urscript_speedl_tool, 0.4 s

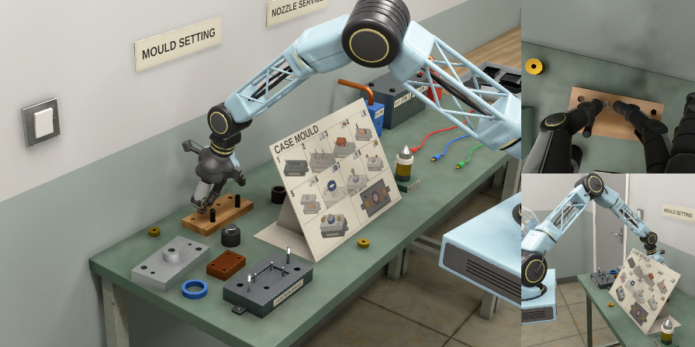R -117 973 1756, -22 95 21, 48 -8 87, 16, tips 0 -21 176, 30 125 157, 0 18 178, -30 125 157. Base. Camera 1023, 1 45 89, 100 -2 0

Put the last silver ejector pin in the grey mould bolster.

speedl(in_tool([0.000, 0.000, 0.001, 0.00, 0.00, 0.00]), a=5)
rq_move(245)
set_thumb([0.000, 0.014, 0.000])
set_index([0.000, 0.000, 0.000])
set_middle([0.000, -0.014, 0.000])
set_ring([0.000, 0.000, 0.000])
set_base([0.000, 0.000, 0.000])
